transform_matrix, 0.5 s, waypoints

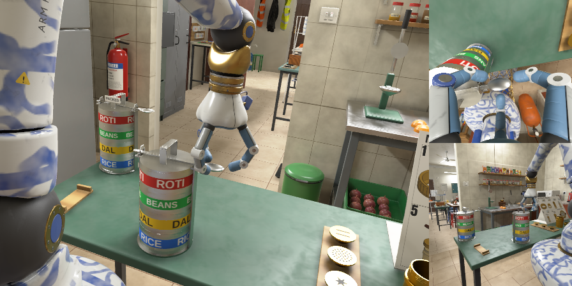R 419 -87 195, -4 2 -100, -64 -77 1, 49, tips 0 -33 134, 28 16 134, -28 17 134. Base. Camera -127 -288 474, 87 33 -37, 39 -92 9
matrix: 0.765 -0.643 -0.038 0.419 -0.642 -0.766 0.019 -0.087 -0.041 0.010 -0.999 0.195; gripper: 0.049; thumb: 0.000 -0.033 0.134; index: 0.028 0.016 0.134; middle: -0.028 0.017 0.134
base: 0.000 0.000 0.000

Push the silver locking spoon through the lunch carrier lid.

matrix: 0.765 -0.643 -0.025 0.423 -0.643 -0.766 0.015 -0.096 -0.029 0.005 -1.000 0.255; gripper: 0.050; index: 0.028 0.016 0.133; middle: -0.029 0.017 0.134
base: -0.001 -0.001 0.000
